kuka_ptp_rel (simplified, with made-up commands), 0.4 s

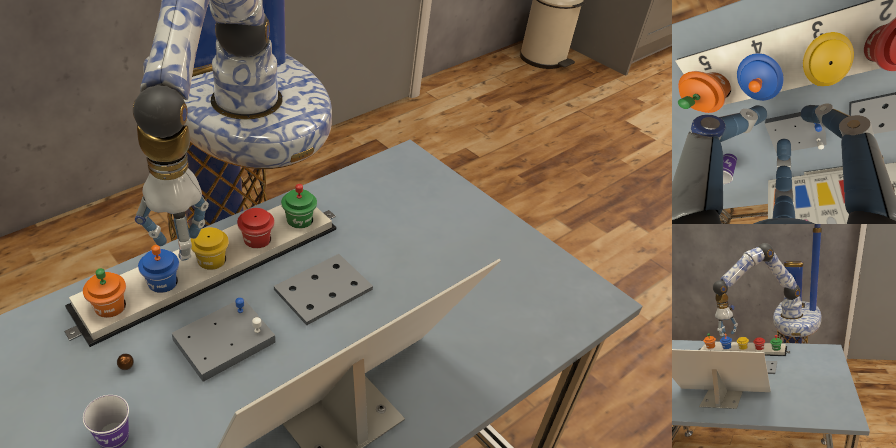R joints 41 33 -2 90 1 57 -91, 428 -347 146, 0 -1 -100, 68 73 -1, 44, tips 0 -30 146, 26 15 147, -26 15 147. Torso joints 582. Base. Camera 1257 -663 949, -59 46 -66, 59 81 4

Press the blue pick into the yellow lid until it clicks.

PTP_REL {A1 -7.70, A2 4.77, A3 -2.74, A4 -4.56, A5 2.57, A6 0.08, A7 20.98}
GRIP(44.5)
